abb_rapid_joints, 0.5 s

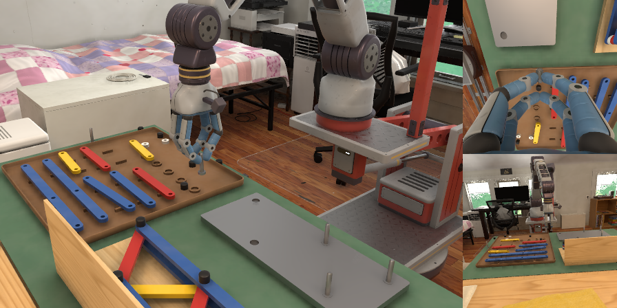R joints -9 33 93 0 54 9, 899 88 116, 0 0 -100, 100 -1 0, 3, tips 18 -9 146, 18 10 147, -18 6 146, -18 -6 145. Torso joints 291. Base. Camera 1381 802 508, -57 -71 -42, -78 62 1
MoveAbsJ [-8.6,32.8,93.2,-0.2,54.0,9.2], vmax, fine, tool0;
g_MoveTo 2.9;
Set_thumb [18.4,-8.9,146.5];
Set_index [18.4,10.0,146.9];
Set_middle [-18.4,5.5,145.7];
Set_ring [-18.4,-5.9,145.4];
Set_torso [291.1];
Set_base [0.0,0.0,0.0];

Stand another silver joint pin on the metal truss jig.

MoveAbsJ [-19.5,37.9,84.7,0.1,57.3,19.9], vmax, fine, tool0;
g_MoveTo 0.0;
Set_thumb [18.4,-0.4,142.6];
Set_index [18.4,-3.4,141.0];
Set_middle [-18.4,-3.7,140.9];
Set_ring [-18.4,3.5,140.9];
